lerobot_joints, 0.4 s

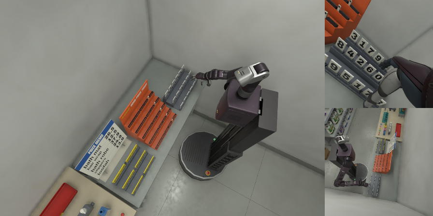R joints -47 38 18 117 19 -33 29, 282 -373 192, 14 -3 -99, 97 -19 14, 81, tips 13 -11 103, 20 89 104, 5 90 105, -9 34 56, -18 32 50. Torso joints 874. Base. Camera 278 558 1483, 14 -42 -90, -95 -30 -1
{"j1.pos": -47.1, "j2.pos": 38.2, "j3.pos": 17.7, "j4.pos": 117.4, "j5.pos": 19.3, "j6.pos": -32.6, "j7.pos": 28.7, "grip.pos": 100, "thumb_x.pos": 12.6, "thumb_y.pos": -10.6, "thumb_z.pos": 103.2, "index_x.pos": 19.9, "index_y.pos": 88.9, "index_z.pos": 104.3, "middle_x.pos": 5.2, "middle_y.pos": 89.6, "middle_z.pos": 105.3, "ring_x.pos": -8.6, "ring_y.pos": 34.0, "ring_z.pos": 55.5, "little_x.pos": -18.4, "little_y.pos": 32.5, "little_z.pos": 50.4, "t1.pos": 873.9, "forward.pos": 0.0, "left.pos": 0.0, "turn_left.pos": 0.0}

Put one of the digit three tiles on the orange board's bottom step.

{"j1.pos": -44.8, "j2.pos": 45.2, "j3.pos": 14.2, "j4.pos": 102.3, "j5.pos": 26.2, "j6.pos": -20.5, "j7.pos": 27.0, "grip.pos": 62, "thumb_x.pos": 12.7, "thumb_y.pos": 9.4, "thumb_z.pos": 104.5, "index_x.pos": 19.8, "index_y.pos": 66.7, "index_z.pos": 105.6, "middle_x.pos": 5.2, "middle_y.pos": 69.0, "middle_z.pos": 105.4, "ring_x.pos": -8.7, "ring_y.pos": 33.6, "ring_z.pos": 56.1, "little_x.pos": -18.1, "little_y.pos": 32.3, "little_z.pos": 50.6, "t1.pos": 873.9, "forward.pos": 0.0, "left.pos": 0.0, "turn_left.pos": 0.0}
